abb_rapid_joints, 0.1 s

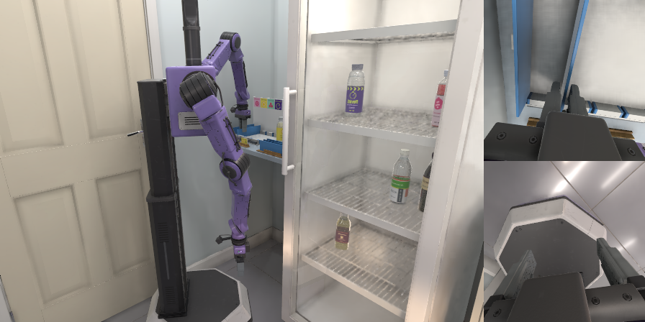R joints 28 -4 38 35 48 28 -93, 199 -89 469, 0 0 -100, 0 -100 0, 94. L joints 146 30 -48 110 26 -32 -27, 294 574 953, 0 0 -100, 56 -83 0, 15. Torso joints 841. Base. Camera 109 -1268 1341, 9 95 -30, 99 -10 -2
T_ROB_R: MoveAbsJ [27.7,-3.5,38.1,34.9,47.9,27.6,-93.0], vmax, fine, tool0;
T_ROB_R: g_MoveTo 94.0;
T_ROB_L: MoveAbsJ [146.0,29.7,-47.6,110.1,25.5,-32.0,-27.1], vmax, fine, tool0;
T_ROB_L: g_MoveTo 14.9;
Set_torso [840.6];
Set_base [0.0,0.0,0.0];

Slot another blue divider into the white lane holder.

T_ROB_R: MoveAbsJ [27.8,-3.5,38.1,34.9,47.8,27.6,-93.0], vmax, fine, tool0;
T_ROB_L: MoveAbsJ [146.0,29.7,-47.6,110.1,25.5,-31.9,-27.2], vmax, fine, tool0;
